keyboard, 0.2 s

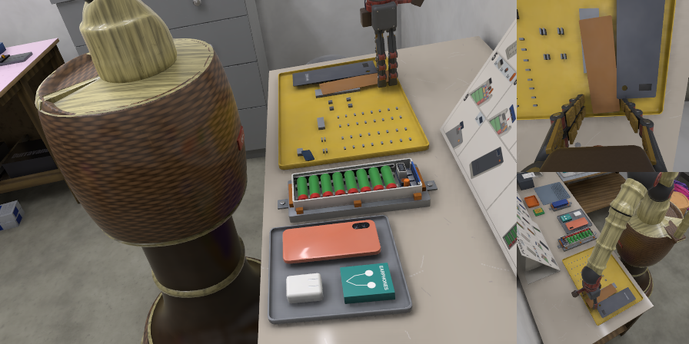R 216 524 1074, 0 100 2, 2 -2 100, 74. Camera 1314, -11 58 81, 98 19 0

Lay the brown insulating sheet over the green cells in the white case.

> a1 x20
